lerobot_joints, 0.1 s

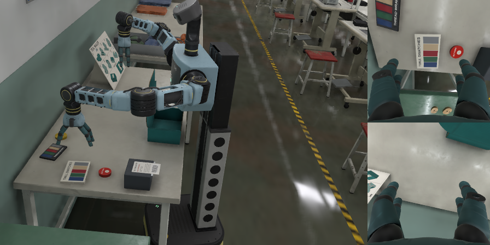R joints 133 87 -104 128 -72 113 134, 329 -343 1101, 0 -5 -100, 1 100 -5, 112, tips 19 -66 131, 19 66 131, -19 66 131, -19 -66 131. L joints 95 35 -101 73 -84 84 -153, 570 209 946, 0 0 -100, -99 17 0, 112, tips 19 66 131, 19 -66 131, -19 -66 131, -19 66 131. Torso joints 694. Base. Camera 479 1593 1807, -22 -85 -48, -97 21 8
{"right_j1.pos": 132.7, "right_j2.pos": 86.8, "right_j3.pos": -104.4, "right_j4.pos": 127.8, "right_j5.pos": -72.4, "right_j6.pos": 112.7, "right_j7.pos": 134.1, "right_grip.pos": 100, "right_thumb_x.pos": 18.6, "right_thumb_y.pos": -65.8, "right_thumb_z.pos": 131.3, "right_index_x.pos": 18.6, "right_index_y.pos": 66.2, "right_index_z.pos": 131.2, "right_middle_x.pos": -18.6, "right_middle_y.pos": 65.5, "right_middle_z.pos": 131.0, "right_ring_x.pos": -18.6, "right_ring_y.pos": -66.0, "right_ring_z.pos": 131.3, "left_j1.pos": 95.0, "left_j2.pos": 34.9, "left_j3.pos": -100.9, "left_j4.pos": 72.9, "left_j5.pos": -83.6, "left_j6.pos": 83.7, "left_j7.pos": -152.6, "left_grip.pos": 100, "left_thumb_x.pos": 18.5, "left_thumb_y.pos": 66.3, "left_thumb_z.pos": 130.9, "left_index_x.pos": 18.6, "left_index_y.pos": -66.2, "left_index_z.pos": 131.3, "left_middle_x.pos": -18.6, "left_middle_y.pos": -66.1, "left_middle_z.pos": 131.3, "left_ring_x.pos": -18.6, "left_ring_y.pos": 65.9, "left_ring_z.pos": 131.3, "t1.pos": 694.4, "forward.pos": 0.0, "left.pos": 0.0, "turn_left.pos": 0.0}

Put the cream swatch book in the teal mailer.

{"right_j1.pos": 132.8, "right_j2.pos": 86.9, "right_j3.pos": -104.4, "right_j4.pos": 127.9, "right_j5.pos": -72.4, "right_j6.pos": 112.7, "right_j7.pos": 134.1, "right_grip.pos": 100, "right_thumb_x.pos": 18.6, "right_thumb_y.pos": -65.1, "right_thumb_z.pos": 131.3, "right_index_x.pos": 18.6, "right_index_y.pos": 65.7, "right_index_z.pos": 131.1, "right_middle_x.pos": -18.6, "right_middle_y.pos": 65.8, "right_middle_z.pos": 130.9, "right_ring_x.pos": -18.6, "right_ring_y.pos": -66.0, "right_ring_z.pos": 131.4, "left_j1.pos": 89.9, "left_j2.pos": 34.4, "left_j3.pos": -102.4, "left_j4.pos": 71.9, "left_j5.pos": -86.1, "left_j6.pos": 78.2, "left_j7.pos": -152.6, "left_grip.pos": 100, "left_thumb_x.pos": 18.5, "left_thumb_y.pos": 66.1, "left_thumb_z.pos": 130.7, "left_index_x.pos": 18.6, "left_index_y.pos": -66.4, "left_index_z.pos": 130.6, "left_middle_x.pos": -18.6, "left_middle_y.pos": -65.8, "left_middle_z.pos": 131.0, "left_ring_x.pos": -18.6, "left_ring_y.pos": 66.0, "left_ring_z.pos": 130.9, "t1.pos": 694.5, "forward.pos": -0.2, "left.pos": 0.0, "turn_left.pos": 0.0}
